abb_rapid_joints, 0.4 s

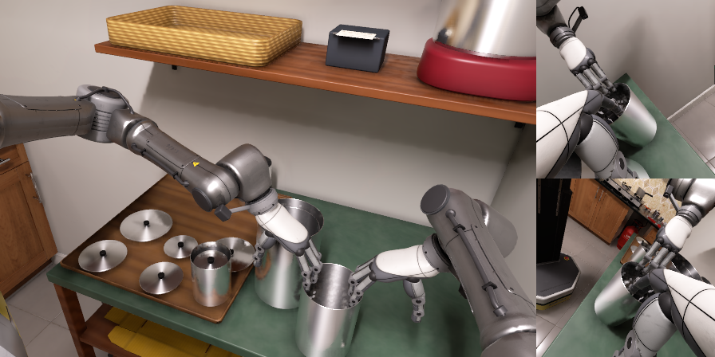R joints 59 40 -54 79 102 -82 -72, 654 -146 163, 2 -4 -100, -43 90 -5, 95, tips 10 -4 134, 24 109 135, 6 106 135, -11 108 130. L joints 58 47 -75 118 55 -51 22, 563 42 164, -2 5 -100, -44 90 6, 95, tips 10 4 134, 25 -109 134, 6 -107 135, -11 -109 131. Torso joints 890. Base. Camera 153 -344 733, 58 62 -52, 75 -66 5
T_ROB_R: MoveAbsJ [59.4,39.7,-53.7,79.4,101.6,-81.6,-72.1], vmax, fine, tool0;
T_ROB_R: g_MoveTo 94.9;
T_ROB_R: Set_thumb [9.8,-3.5,133.7];
T_ROB_R: Set_index [24.4,109.0,134.5];
T_ROB_R: Set_middle [6.3,106.2,135.3];
T_ROB_R: Set_ring [-11.2,108.4,130.5];
T_ROB_L: MoveAbsJ [58.5,47.5,-74.8,117.6,55.0,-51.5,22.4], vmax, fine, tool0;
T_ROB_L: g_MoveTo 95.3;
T_ROB_L: Set_thumb [9.7,3.6,133.9];
T_ROB_L: Set_index [24.6,-109.0,134.4];
T_ROB_L: Set_middle [6.2,-106.8,134.8];
T_ROB_L: Set_ring [-10.9,-109.0,131.0];
Set_torso [890.2];
Set_base [0.0,0.0,0.0];

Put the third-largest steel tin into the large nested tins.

T_ROB_R: MoveAbsJ [59.4,39.9,-53.6,79.4,101.6,-81.8,-72.2], vmax, fine, tool0;
T_ROB_R: g_MoveTo 91.9;
T_ROB_R: Set_thumb [9.4,-3.7,134.1];
T_ROB_R: Set_index [25.3,104.1,135.9];
T_ROB_R: Set_middle [6.3,105.5,135.3];
T_ROB_R: Set_ring [-11.2,104.8,131.6];
T_ROB_L: MoveAbsJ [58.6,47.9,-74.8,117.9,55.7,-51.4,21.8], vmax, fine, tool0;
T_ROB_L: g_MoveTo 80.9;
T_ROB_L: Set_thumb [10.2,3.6,134.0];
T_ROB_L: Set_index [25.5,-104.0,136.2];
T_ROB_L: Set_middle [6.2,-105.9,134.9];
T_ROB_L: Set_ring [-11.9,-105.3,131.0];
